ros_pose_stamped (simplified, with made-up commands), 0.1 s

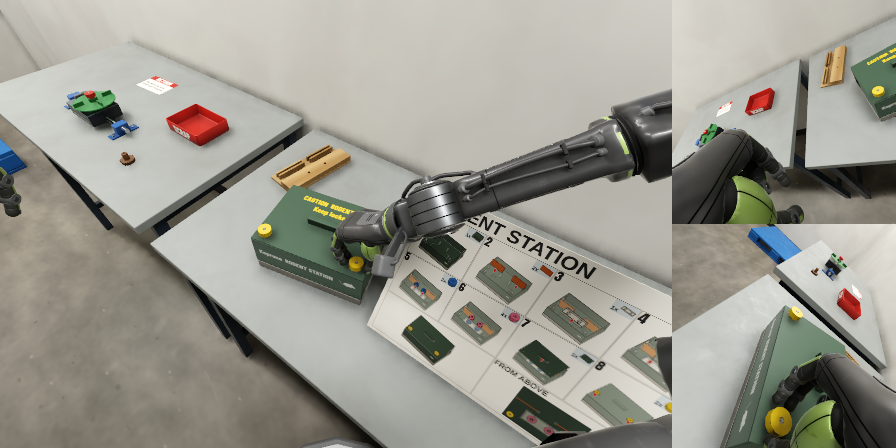R 429 -118 118, 1 0 -100, 72 69 1, 30, tips 15 24 124, 24 69 126, 6 69 126, -10 40 66, -21 40 59. L 433 331 334, 0 1 -100, -94 34 0, 11, tips 15 -29 124, 15 -65 126, 6 -44 74, -10 -40 66, -21 -39 59. Base. Camera 99 -14 624, 64 -13 -76, -20 -98 0
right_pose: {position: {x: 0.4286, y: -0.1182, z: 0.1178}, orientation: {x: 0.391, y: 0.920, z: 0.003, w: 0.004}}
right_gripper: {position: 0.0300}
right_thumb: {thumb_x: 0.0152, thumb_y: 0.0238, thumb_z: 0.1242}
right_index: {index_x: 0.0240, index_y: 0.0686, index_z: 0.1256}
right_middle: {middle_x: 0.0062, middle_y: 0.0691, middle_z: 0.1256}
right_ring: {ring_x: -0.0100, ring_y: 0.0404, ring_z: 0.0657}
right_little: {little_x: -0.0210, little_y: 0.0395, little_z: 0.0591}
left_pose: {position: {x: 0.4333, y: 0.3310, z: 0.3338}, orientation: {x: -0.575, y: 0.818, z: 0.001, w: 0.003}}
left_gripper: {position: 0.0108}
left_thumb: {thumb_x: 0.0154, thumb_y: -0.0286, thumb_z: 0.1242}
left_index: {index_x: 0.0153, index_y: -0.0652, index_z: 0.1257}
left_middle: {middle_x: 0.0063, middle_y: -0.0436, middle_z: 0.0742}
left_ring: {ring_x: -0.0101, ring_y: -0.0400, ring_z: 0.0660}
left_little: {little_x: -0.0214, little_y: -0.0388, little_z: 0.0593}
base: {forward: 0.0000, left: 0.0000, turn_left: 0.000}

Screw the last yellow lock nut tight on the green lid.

right_pose: {position: {x: 0.4274, y: -0.1176, z: 0.1169}, orientation: {x: 0.403, y: 0.915, z: 0.002, w: 0.003}}
right_gripper: {position: 0.0243}
right_thumb: {thumb_x: 0.0151, thumb_y: 0.0250, thumb_z: 0.1242}
right_index: {index_x: 0.0240, index_y: 0.0644, index_z: 0.1256}
right_middle: {middle_x: 0.0062, middle_y: 0.0655, middle_z: 0.1255}
right_ring: {ring_x: -0.0100, ring_y: 0.0404, ring_z: 0.0656}
right_little: {little_x: -0.0207, little_y: 0.0396, little_z: 0.0591}
left_pose: {position: {x: 0.4333, y: 0.3310, z: 0.3339}, orientation: {x: -0.575, y: 0.818, z: 0.001, w: 0.003}}
left_gripper: {position: 0.0104}
left_thumb: {thumb_x: 0.0154, thumb_y: -0.0284, thumb_z: 0.1242}
left_index: {index_x: 0.0151, index_y: -0.0653, index_z: 0.1257}
left_middle: {middle_x: 0.0063, middle_y: -0.0435, middle_z: 0.0741}
left_ring: {ring_x: -0.0102, ring_y: -0.0400, ring_z: 0.0658}
left_little: {little_x: -0.0207, little_y: -0.0389, little_z: 0.0585}
base: {forward: 0.0002, left: 0.0000, turn_left: 0.000}
